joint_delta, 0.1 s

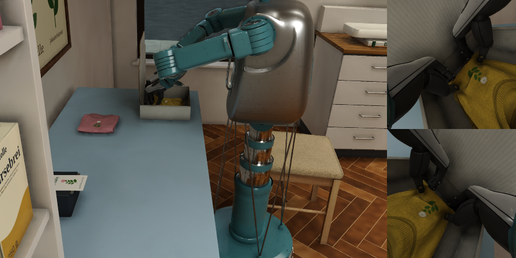R joints 79 41 -108 95 48 -29 52, 503 -130 34, -6 12 -99, 87 50 1, 3, tips 17 40 123, 22 58 126, 4 58 126. L joints 75 9 -108 90 28 -66 105, 478 -37 32, 1 -14 -99, -100 1 -1, 3, tips 17 -39 124, 22 -57 126, 4 -56 126. Torso joints 357. Base. Camera -11 1495 710, 18 -88 -44, -97 -22 5

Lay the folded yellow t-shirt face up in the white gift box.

R457516541513401507543497t500515494i499488496m500493497 L494494487505447476522497t500482493i498514495m501507497
